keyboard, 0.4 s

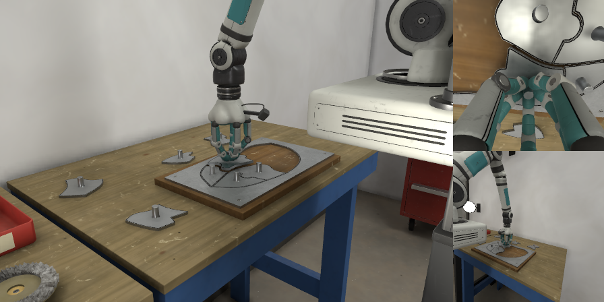R 5 330 935, 1 100 0, -100 1 -7, 9, tips 0 -12 146, 12 -3 145, 7 10 148, -8 10 146, -12 -4 147. Base. Camera 380, 0 32 95, 100 1 0

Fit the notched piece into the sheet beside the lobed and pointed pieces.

> a1 f6 s1 x9 ring 0 -1 0
